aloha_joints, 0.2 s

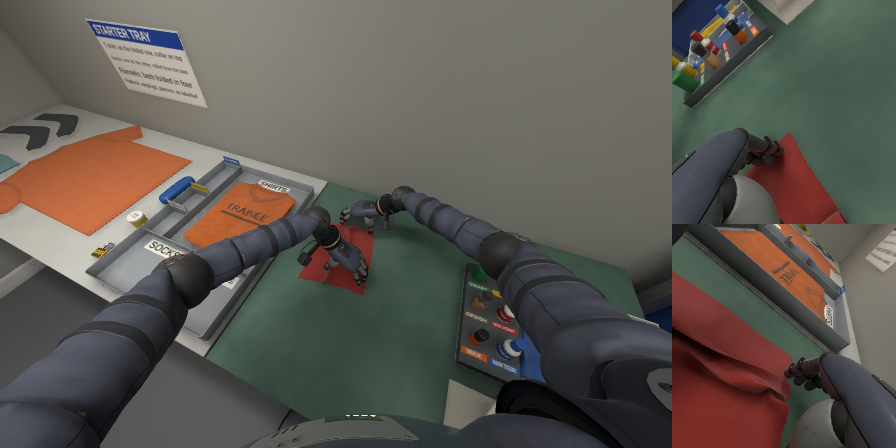R joints 54 27 -68 49 102 -43 -61, 651 -158 20, 6 9 -99, 52 85 11, 89, tips 15 2 125, 21 106 124, 4 106 125, -13 107 122, -28 104 102. L joints 58 3 -84 58 91 -65 -75, 474 -79 21, 6 8 -99, 51 85 10, 96, tips 15 12 123, 21 -105 124, 4 -101 126, -13 -107 122, -28 -105 102. Torso joints 800. Base. Head -8 50. Camera 125 -8 687, 64 -9 -77, -14 -99 0
[1.006, 0.060, -1.459, 1.019, 1.580, -1.142, -1.304, 1.00, 0.015, 0.012, 0.123, 0.021, -0.105, 0.124, 0.004, -0.101, 0.126, -0.013, -0.107, 0.122, -0.028, -0.105, 0.102, 0.936, 0.467, -1.191, 0.850, 1.781, -0.742, -1.067, 0.93, 0.015, 0.002, 0.125, 0.021, 0.106, 0.124, 0.004, 0.106, 0.125, -0.013, 0.107, 0.122, -0.028, 0.104, 0.102, 0.800, 0.000, 0.000, 0.000, -0.137, 0.874]

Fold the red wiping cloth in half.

[1.001, 0.041, -1.474, 1.019, 1.566, -1.141, -1.283, 1.00, 0.015, 0.012, 0.123, 0.021, -0.106, 0.124, 0.005, -0.120, 0.123, -0.013, -0.107, 0.122, -0.028, -0.105, 0.102, 0.908, 0.499, -1.180, 0.882, 1.791, -0.738, -1.078, 1.00, 0.021, -0.007, 0.124, 0.021, 0.106, 0.125, 0.004, 0.106, 0.125, -0.013, 0.107, 0.121, -0.028, 0.105, 0.102, 0.800, 0.000, 0.000, 0.000, -0.135, 0.873]
